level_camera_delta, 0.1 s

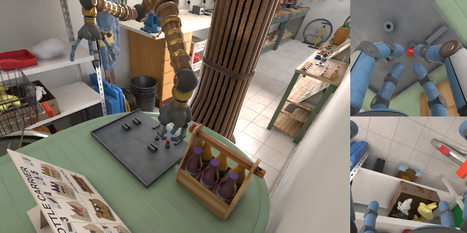R -417 442 1066, -3 100 -9, -89 -7 -44, 195, tips 0 -110 179, 109 0 179, 0 109 179, -109 0 179. L 29 571 622, -12 98 12, 67 -1 74, 29, tips 0 25 179, 25 0 179, 0 -24 179, -25 0 178. Base. Camera 1384, 6 60 79, 100 -10 0

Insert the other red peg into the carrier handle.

R500500500500500500500m500500500 L500508499500500500501t500500500i500500500m500499500r500500500 B500500500
